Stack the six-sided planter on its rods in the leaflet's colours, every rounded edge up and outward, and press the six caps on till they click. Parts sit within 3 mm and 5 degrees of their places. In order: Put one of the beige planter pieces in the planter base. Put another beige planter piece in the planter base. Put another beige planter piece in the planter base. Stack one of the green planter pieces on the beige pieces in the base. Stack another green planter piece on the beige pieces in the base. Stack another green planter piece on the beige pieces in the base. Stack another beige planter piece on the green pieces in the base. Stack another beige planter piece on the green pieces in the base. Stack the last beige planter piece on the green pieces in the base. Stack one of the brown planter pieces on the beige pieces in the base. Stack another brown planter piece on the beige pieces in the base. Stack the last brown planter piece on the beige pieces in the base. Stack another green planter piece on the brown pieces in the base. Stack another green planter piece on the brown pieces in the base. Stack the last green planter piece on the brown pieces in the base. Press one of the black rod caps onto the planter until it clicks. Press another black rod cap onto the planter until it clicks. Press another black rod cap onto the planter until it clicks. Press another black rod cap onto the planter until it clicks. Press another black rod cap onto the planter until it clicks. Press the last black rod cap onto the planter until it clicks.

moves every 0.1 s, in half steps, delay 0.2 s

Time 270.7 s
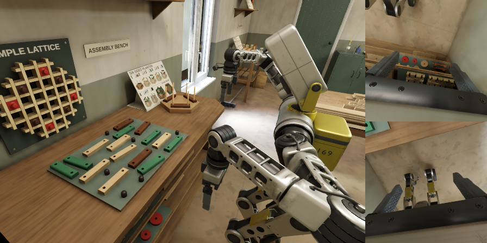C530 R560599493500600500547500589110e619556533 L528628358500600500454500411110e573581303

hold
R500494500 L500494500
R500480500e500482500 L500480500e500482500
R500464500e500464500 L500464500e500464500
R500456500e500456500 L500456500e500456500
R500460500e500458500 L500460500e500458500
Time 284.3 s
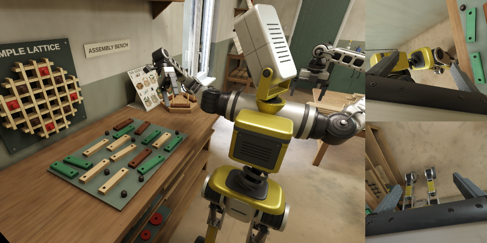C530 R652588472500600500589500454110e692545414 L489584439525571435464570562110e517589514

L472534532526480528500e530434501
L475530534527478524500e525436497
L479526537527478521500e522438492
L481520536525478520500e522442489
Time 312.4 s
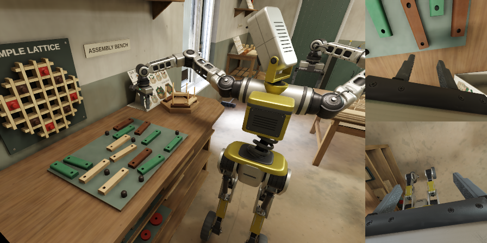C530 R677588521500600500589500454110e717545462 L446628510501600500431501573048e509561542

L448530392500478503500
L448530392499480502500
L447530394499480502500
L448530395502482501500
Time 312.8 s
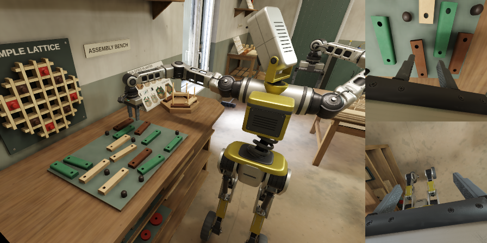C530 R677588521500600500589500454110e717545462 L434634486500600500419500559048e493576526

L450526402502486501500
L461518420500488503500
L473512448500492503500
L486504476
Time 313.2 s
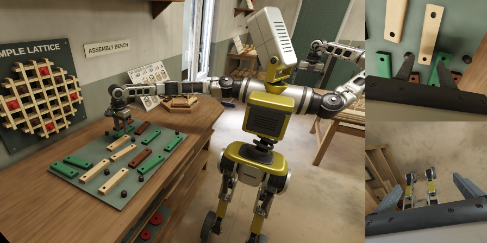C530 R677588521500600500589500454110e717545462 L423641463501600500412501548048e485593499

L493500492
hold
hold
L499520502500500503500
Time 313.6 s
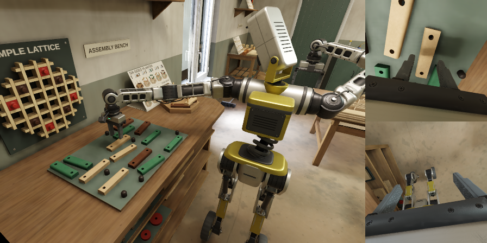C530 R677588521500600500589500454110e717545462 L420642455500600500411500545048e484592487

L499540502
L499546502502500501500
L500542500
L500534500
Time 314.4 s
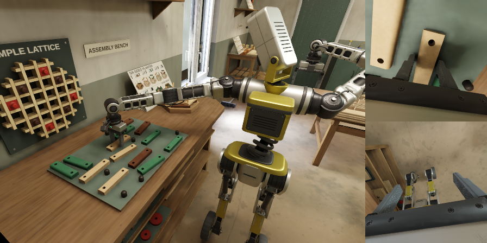C530 R677588521500600500589500454110e717545462 L419654456499600501411499545048e485597486

L500498500500500500478
hold
hold
hold
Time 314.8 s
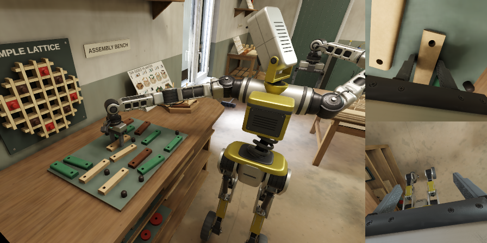C530 R677588521500600500589500454110e717545462 L419655455499600501411499545036e485597486

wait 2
L500470500
L502438507
L518422532500502500500
L533424562500508500500
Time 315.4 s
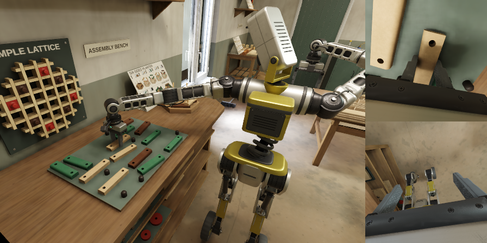C530 R677588521500600500589500454110e717545462 L419652455499600501411498545035e485596487

L543438588500524500500
L551456600498538499500
L557464605498546499500
L559466606500554497500
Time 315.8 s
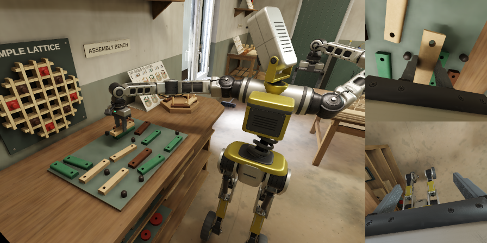C530 R677588521500600500589500454110e717545462 L425637468497600501415497553035e486590507

L558468607500560497500
L556468609498562499500
L556468609498564499500
L556468606498568499500
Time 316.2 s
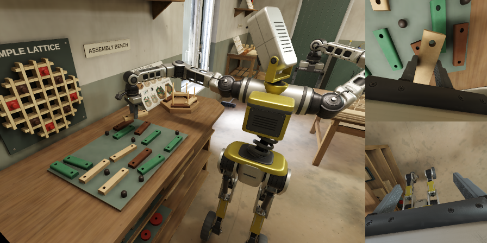C530 R677588521500600500589500454110e717545462 L437629491498600502442498581035e497570531

L556468606500568500500
L555468608500568500500
L555468608500568500500
L556468606500568500500
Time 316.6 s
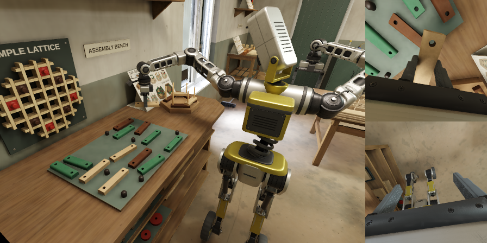C530 R677588521500600500589500454110e717545462 L450622514499600501488499599035e515556544

L556470606498566499500
L556474606498562499500
L555480608500558500500
L555484608501556498500
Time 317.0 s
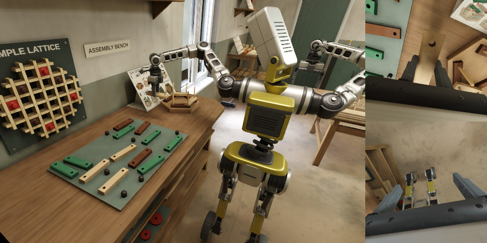C530 R677588521500600500589500454110e717545462 L462616538499600501539500592035e532549551

L555490605501550498500
L552496598500542500500
L540498578500530500500
L527498552500518500500
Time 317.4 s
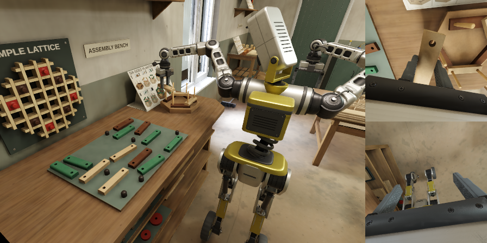C530 R677588521500600500589500454110e717545462 L474612562500600500574500567035e545547554

L513500526501508498500
L504500508
L500500500
hold
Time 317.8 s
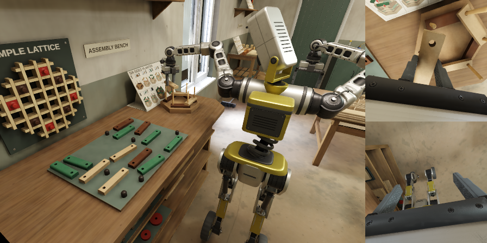C530 R677588521500600500589500454110e717545462 L481612574500600500584500554035e550548556

L499502502
L490512515
L482524526
L483526522
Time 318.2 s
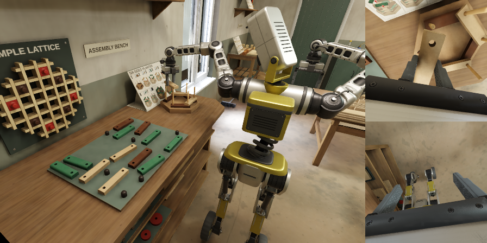C530 R677588521500600500589500454110e717545462 L481612575500600500584499555035e550548556

L490522513
L496518505
L499516502
L500514500
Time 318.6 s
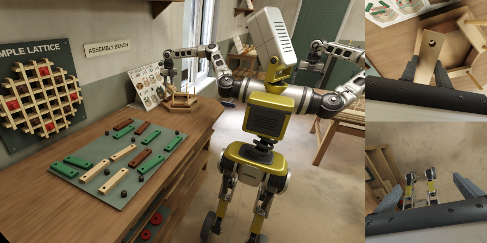C530 R677588521500600500589500454110e717545462 L477618579501600500584499555035e545552557

L500512500
L501508498
hold
hold
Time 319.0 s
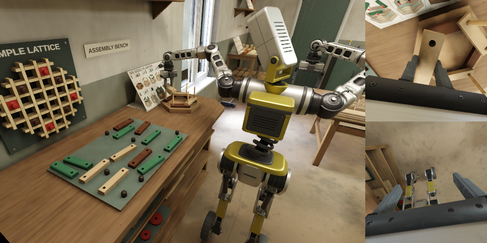C530 R677588521500600500589500454110e717545462 L477621579500600500584499555035e545554557

hold
L500518500
L500538500
L500550500
L500552500
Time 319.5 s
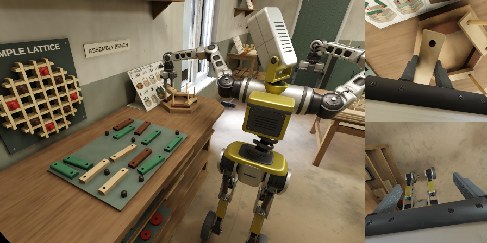C530 R677588521500600500589500454110e717545462 L478622579500600500584499555035e545554558

L500552500
L500552500
L500548500
L500544500
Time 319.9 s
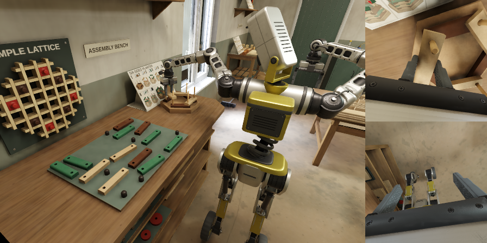C530 R677588521500600500589500454110e717545462 L478634579501600500584499555035e544559559

L500532500
L500520500500500500513
hold
L500502500
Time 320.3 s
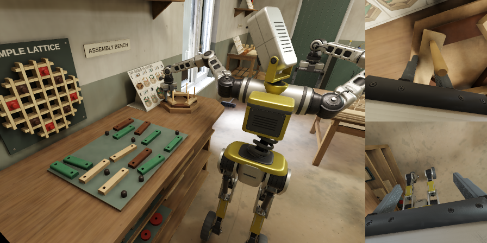C530 R677588521500600500589500454110e717545462 L477643579500600500584500555035e543564560

hold
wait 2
L500468500
L500434500
L500404500
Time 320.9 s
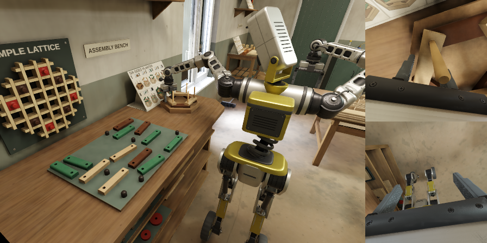C530 R677588521500600500589500454110e717545462 L478645579501600500584499555048e542564560

L499388494
L504394470500492500500
L507416439500482500500
L509456408500468500500
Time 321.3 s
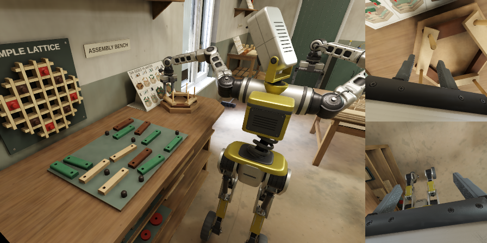C530 R677588521500600500589500454110e717545462 L477625579500600500584499555048e545555558

L511492386498454499500
L512514376498444499500
L513522375498438499500
L513528375498434499500
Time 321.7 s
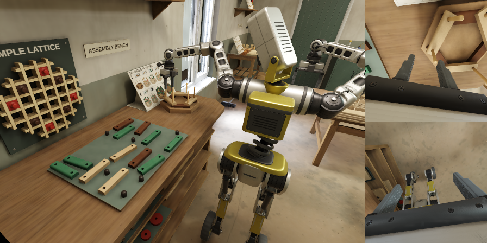C530 R677588521500600500589500454110e717545462 L480614560500600501569499573048e551547555

L512532376497432500500
L512536376497430500500
L513538378498426499500
L512538379498426499500
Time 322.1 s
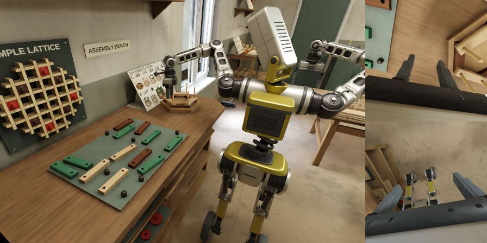C530 R677588521500600500589500454110e717545462 L483620532500600501526499597048e549547555

L512536379497428500500
L512536379499428502500
L512536379500430500500
L512538379498436499500
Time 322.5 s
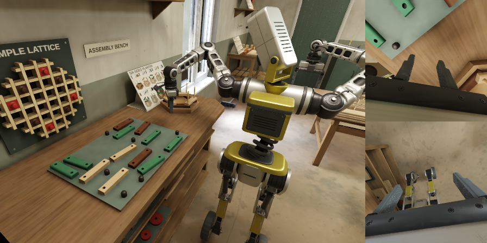C530 R677588521500600500589500454110e717545462 L485628506500600501470500595048e535551553

L512538379497440500500
L512536382497446500500
L513532390500452500500
L510526413500466500500
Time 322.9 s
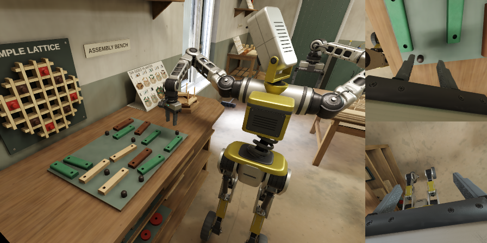C530 R677588521500600500589500454110e717545462 L488636479500600500428500569048e512559543

L506518441499480502500
L502508471497490500500
L500502490
hold
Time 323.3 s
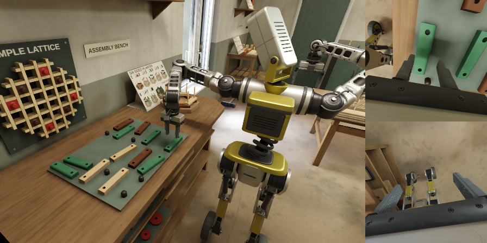C530 R677588521500600500589500454110e717545462 L491642460500600500412500547048e496572530

hold
L502520501
L503542500
L501548498
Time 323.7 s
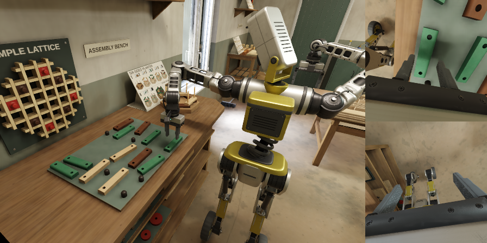C530 R677588521500600500589500454110e717545462 L491642458500600499411500546048e496573529

L501542498
L500532500
L500524500502500501500
hold
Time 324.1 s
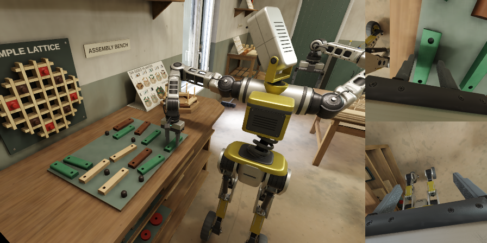C530 R677588521500600500589500454110e717545462 L491652458500600500411500546048e494575527

hold
L500500500
hold
L500500500500500500478
hold
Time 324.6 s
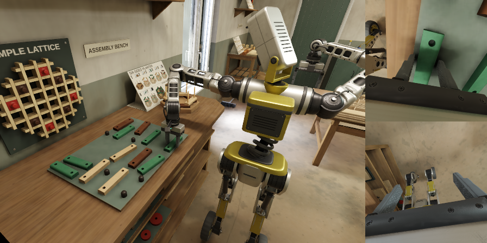C530 R677588521500600500589500454110e717545462 L491655458500600500411500546048e493577526

hold
hold
hold
hold
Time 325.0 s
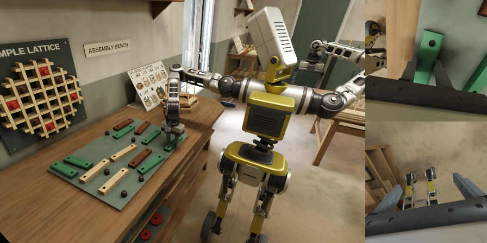C530 R677588521500600500589500454110e717545462 L491655458500600500411500546035e493577526

L500470500
L499438507
L497422533500504500500
L495420565500510500500
L492432593500522500500
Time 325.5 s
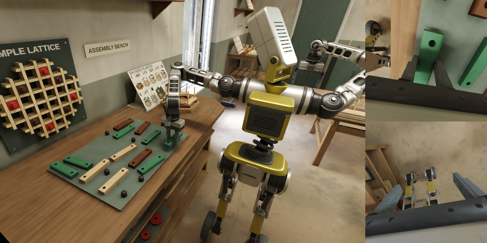C530 R677588521500600500589500454110e717545462 L491646459500600500411500546035e495574528

L492450609500536500500e600436577
L492460616500544500500
L493462617501546498500
L502462617501550498500
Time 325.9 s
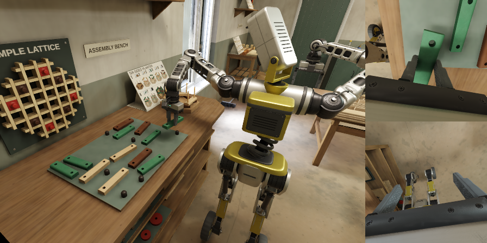C530 R677588521500600500589500454110e717545462 L489632481499600500423499563035e512560544

L513462615500554500500
L527460614500556500500
L540460611501558498500
L549462605503560500500
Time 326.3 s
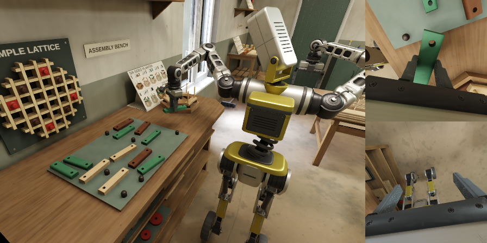C530 R677588521500600500589500454110e717545462 L490624506499600499453500588035e538552555

L553464604503560500500
L553468606500560500500
L548474610500560500500
L543480613501560498500
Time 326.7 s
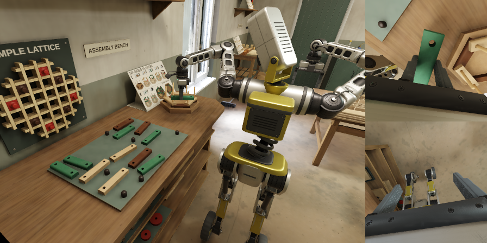C530 R677588521500600500589500454110e717545462 L501616530499600500497500600035e565549556

L535486617501558498500
L529494621501556498500
L525498622501554498500
L524498621503552500500
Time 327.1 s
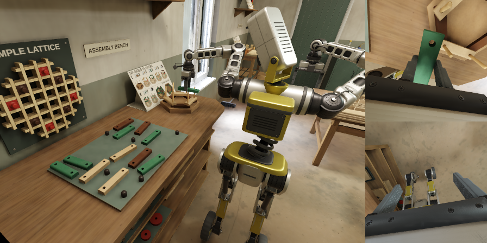C530 R677588521500600500589500454110e717545462 L510612555499600499541501591035e582550553

L524500621503548500500
L521500619503542500500
L518500612503536500500
L514500588503526500500
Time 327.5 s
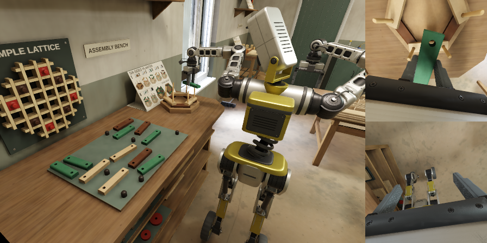C530 R677588521500600500589500454110e717545462 L516612582500600499573501569035e583553553

L509500559501518498500
L502498530
hold
hold
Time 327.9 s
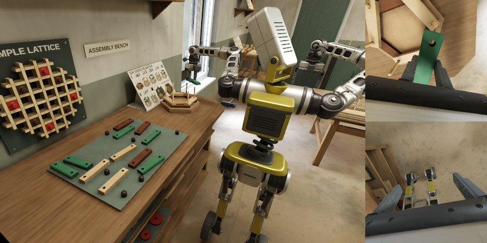C530 R677588521500600500589500454110e717545462 L519612598500600499584501554035e579556556

hold
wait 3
L497500500
hold
hold
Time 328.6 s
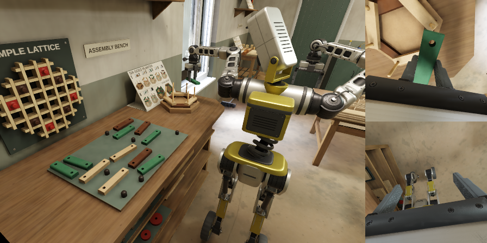C530 R677588521500600500589500454110e717545462 L519612599500600500584500554035e578556557

hold
L490514515
L483526528
L484528523
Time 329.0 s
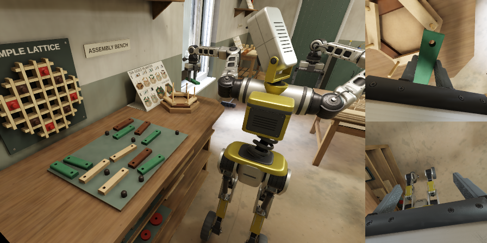C530 R677588521500600500589500454110e717545462 L519612599500600500584500554035e577556557

L492522514
L498516506
L500514500
L500514500
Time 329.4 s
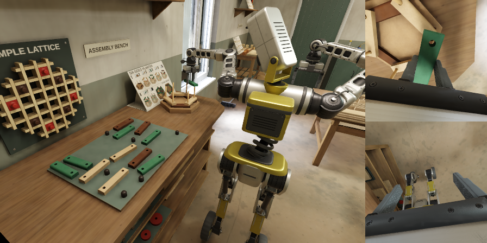C530 R677588521500600500589500454110e717545462 L516618603500600500584500554035e573559559

L500514500
hold
hold
hold
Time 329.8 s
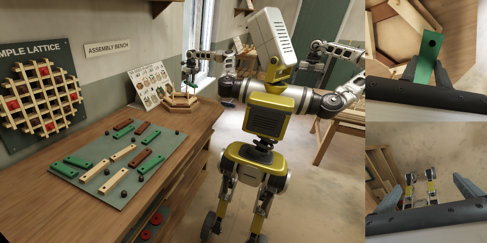C530 R677588521500600500589500454110e717545462 L516621604500600500584500554035e573561560

hold
hold
hold
L501498498
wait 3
L500520500
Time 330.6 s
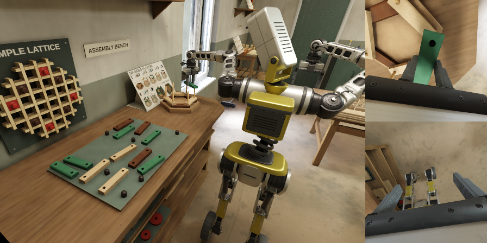C530 R677588521500600500589500454110e717545462 L516621603500600500584500554035e573561560

L500540500
L500552500
L500556500
L500554500
